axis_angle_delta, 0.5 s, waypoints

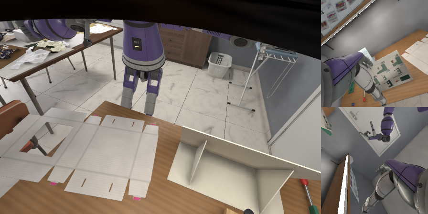R 485 84 549, 83 39 39, -50 83 24, 72, tips 15 -12 123, 15 106 124, 6 43 75, -10 40 66. L 340 481 443, 0 0 -100, -100 0 0, 72, tips 15 12 123, 15 -106 124, 6 -44 74, -10 -40 66. Base. Camera 874 281 607, -75 -10 -66, -21 97 10

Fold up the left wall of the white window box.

right position: 5.8 -4.4 -9.3; rotation: 0.27 0.95 -0.18 34.6; thumb: 0.0 0.0 0.0; index: 0.0 0.0 0.0; middle: 0.0 0.0 0.0; ring: 0.0 0.0 0.0
left position: 0.0 0.0 0.0; gripper: 7.2; thumb: 0.0 0.0 0.0; index: 0.0 0.0 0.0; middle: 0.0 0.0 0.0; ring: 0.0 0.0 -0.1
base: 0.0 0.0 0.0
